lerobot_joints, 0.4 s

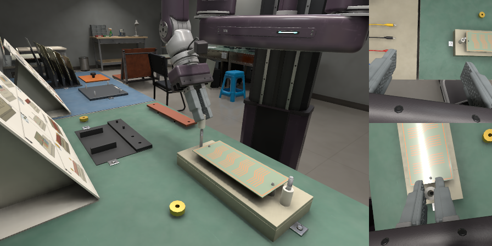R joints -7 12 76 91 112 32 1, 325 -42 130, 15 52 -84, 96 -27 1, 16. L joints 63 -6 35 117 54 46 50, 301 378 352, 53 -23 -82, -40 -92 -1, 94. Torso joints 888. Base. Camera 749 232 324, -73 -56 -39, -62 79 2
{"right_j1.pos": -7.4, "right_j2.pos": 11.6, "right_j3.pos": 76.2, "right_j4.pos": 91.0, "right_j5.pos": 112.3, "right_j6.pos": 32.5, "right_j7.pos": 1.1, "right_grip.pos": 17, "left_j1.pos": 63.1, "left_j2.pos": -6.4, "left_j3.pos": 35.5, "left_j4.pos": 117.3, "left_j5.pos": 54.0, "left_j6.pos": 45.5, "left_j7.pos": 50.1, "left_grip.pos": 100, "t1.pos": 888.0, "forward.pos": 0.0, "left.pos": 0.0, "turn_left.pos": 0.0}

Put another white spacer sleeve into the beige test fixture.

{"right_j1.pos": -7.1, "right_j2.pos": 13.5, "right_j3.pos": 77.0, "right_j4.pos": 89.1, "right_j5.pos": 112.5, "right_j6.pos": 33.1, "right_j7.pos": 0.5, "right_grip.pos": 10, "left_j1.pos": 63.1, "left_j2.pos": -6.4, "left_j3.pos": 35.5, "left_j4.pos": 117.3, "left_j5.pos": 54.0, "left_j6.pos": 45.5, "left_j7.pos": 50.0, "left_grip.pos": 100, "t1.pos": 888.0, "forward.pos": -0.1, "left.pos": 0.0, "turn_left.pos": 0.0}
